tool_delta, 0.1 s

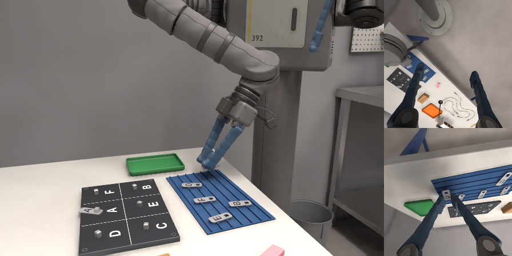R 35 285 727, -51 84 -18, 33 0 -94, 16. L 310 20 653, 0 100 0, 83 0 -55, 124. Camera 1128, 0 27 96, 100 0 0

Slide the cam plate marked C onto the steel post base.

R493506496496499494498
